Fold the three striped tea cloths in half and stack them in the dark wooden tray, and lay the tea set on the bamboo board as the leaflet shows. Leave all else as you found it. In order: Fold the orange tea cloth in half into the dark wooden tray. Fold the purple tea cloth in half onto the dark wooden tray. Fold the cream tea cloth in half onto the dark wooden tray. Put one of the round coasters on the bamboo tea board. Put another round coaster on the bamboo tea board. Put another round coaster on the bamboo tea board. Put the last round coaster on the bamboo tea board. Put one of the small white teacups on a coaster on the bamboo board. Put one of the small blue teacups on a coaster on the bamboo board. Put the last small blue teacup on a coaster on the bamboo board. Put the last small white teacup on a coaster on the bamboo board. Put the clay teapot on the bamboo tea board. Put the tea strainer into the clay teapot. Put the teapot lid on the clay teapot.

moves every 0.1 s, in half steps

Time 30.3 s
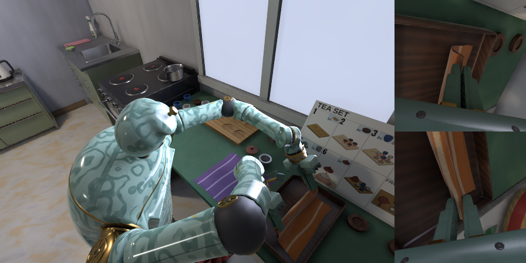C540 R547670323539579452550438439010e509587290 L588671358540579453550438439002e520624438

R483522519502498502500 L485520519502500504500
R485522521502498502500 L483520519
R485520521502500502500 L483520521
R485518519 L483520519502502500500
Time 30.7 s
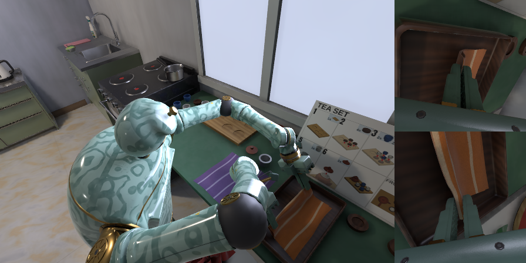C540 R543674327538580453551440438010e510590293 L585675362538580453551439439002e519626442

R485518517 L485520519
R486516514 L486516514
R488514512 L490512512
R492508508 L492508506
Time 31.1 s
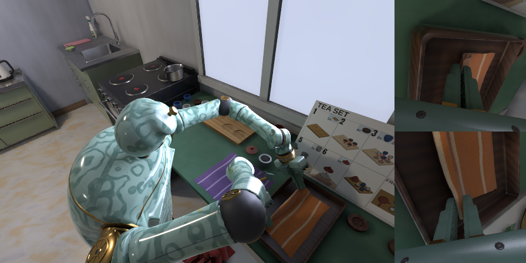C540 R541678330538580453551440438010e511593296 L583679365538580453550440438002e517628446

R494504504 L496504504
hold
hold
L498498500
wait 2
R498500502e504510500 L496500502500498500500
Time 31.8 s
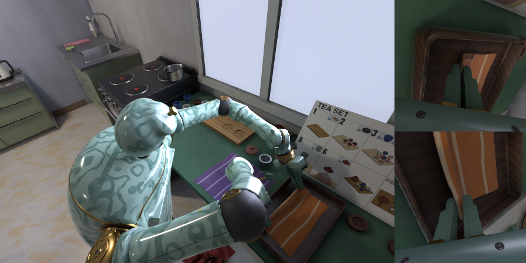C540 R540678331538580454551440438010e511593297 L582679365538580453551440438002e517628446

R496502506500500500510e504510500 L494502506500498500510
R494500506e502506504 L494500506
R494498506500500498514e498496504 L494498506500500500514
R494498504
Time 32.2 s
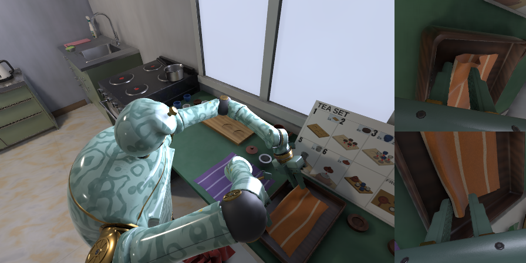C540 R540679332538580454551440438024e511594297 L581680367538580454551440439024e516628448

R496498502500500500500 L496496502
R496496502 L496496500
L498496502
R496492504 L496492504
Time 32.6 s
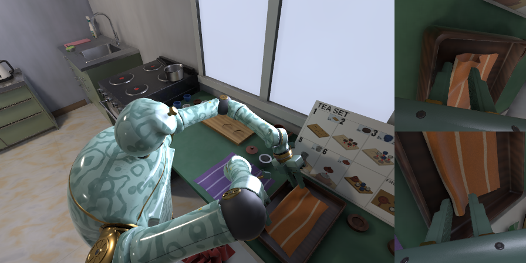C540 R539678332538580454551440438024e511594298 L581679367538580454551440439024e516628448

R494488506 L494486506
R492480508 L492480508
R490474512500500500503 L488474512500500500503
R485464517 L485464517
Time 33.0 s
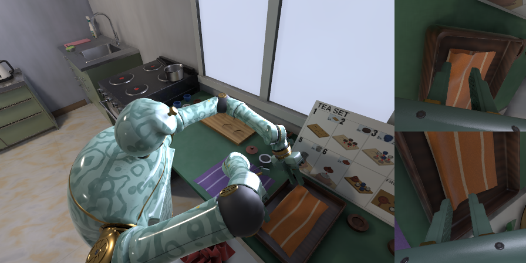C540 R538675334538580454551440438027e510591299 L580676369538580454551440439027e514626450

R483458519 L483458517
R488470512 L488470512
hold
hold
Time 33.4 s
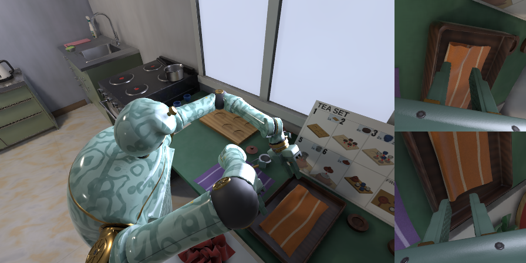C540 R536669337538580454551440438027e508588300 L577670371538580454551440439027e513623453

hold
R498498500
hold
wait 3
R494494502502500502500 L494494502502500500500
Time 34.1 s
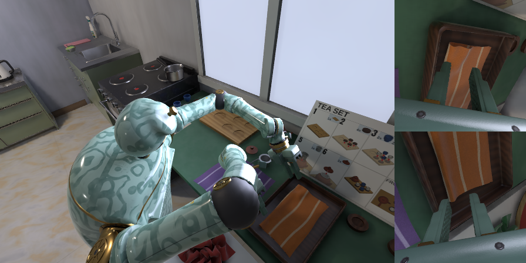C540 R536669337538580453551440438027e508588300 L578670371538580454551440439027e513623453

R490490506504500502506 L488490506504502502505
R480482513508500506500 L480480513508502506500
R471474519512500510508 L471474519510500510506
R461470527516500513500 L461470527514500514500
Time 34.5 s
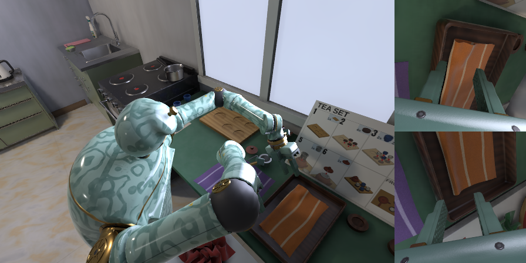C540 R532666339535584458553446435038e507586298 L574666374535584458553445435038e512620455

R453472534519500515503 L453472534521500515504
R449480538521500517500 L447480538523500517500
R447492540521500517503 L443492540523500517500
R443500542523502517500e516528487 L443500542523500519500e486466510
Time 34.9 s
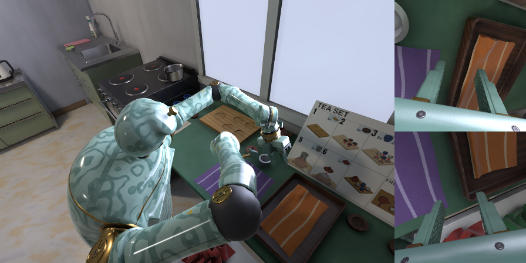C540 R522661347524593471559462429044e508586294 L563662381525592471558461429042e509613457

R439506544523502517500 L441504544523500519504
R439508544523500517500 L439508544523500519500
R442512546521500517500 L439512544523502519500
R445516544521500517500 L443516544523502517500
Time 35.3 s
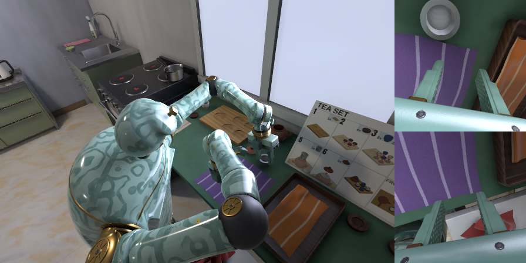C540 R509663356512598486562481424044e511593294 L551664390512598485562481424046e506608459

R449522542521500517500 L449522542521500517500
R457528535516500513500 L457530537517500515500
R467534529512500510500 L467534529512500512500
R479528521508500508500 L479528521508500508500
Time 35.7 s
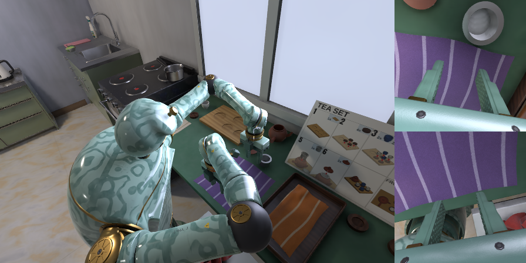C540 R500669364502600497563496422044e514602295 L542670398502600497563496422046e504607461

R486518512506500506500 L486518512506500504500
hold
hold
R500500500
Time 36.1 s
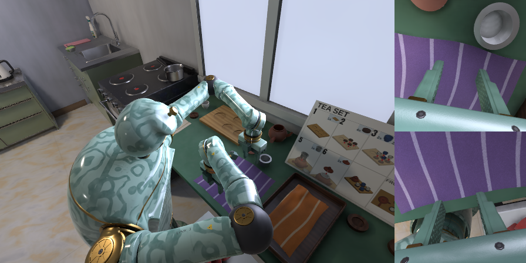C540 R498671366500600500563500422044e515604295 L540672400501600500563499422046e504608461

hold
L498500500
hold
R498500500 L498502500
R498504500 L500504500500498500500
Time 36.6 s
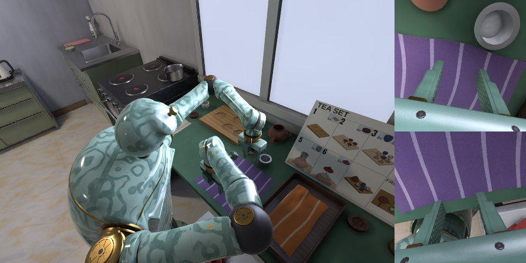C540 R499671366500600500563500422044e515605295 L540673400501600500563499422046e504608462

R498512500 L500512502
R498520500 L500520502
R498526500500498500500 L500526502500498502500
R498528500 L502528502
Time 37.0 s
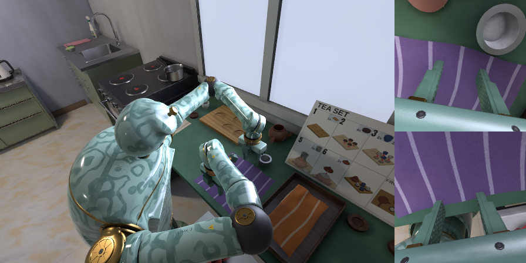C540 R498676366500600500563500423044e516607296 L540677400500600500564500423046e505610461

R500528500 L502528502500498500500
R498528500 L500526502500498500500
R498522500500498498500 L500522502500498500500
R498516500 L500516502
